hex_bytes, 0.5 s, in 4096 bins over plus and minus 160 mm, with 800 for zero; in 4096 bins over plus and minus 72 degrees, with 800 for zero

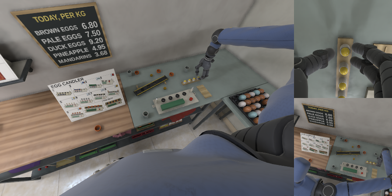R 482 734 736, 0 100 0, 33 -1 -94, 30, tips 0 -27 177, 15 26 178, -15 26 178. Base. Head -14 56. Camera 789, 0 83 55, 100 0 0

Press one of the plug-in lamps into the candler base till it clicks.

8087FC88B800800800EBD80087F7FF8007907FC80077E7FF800800800800800
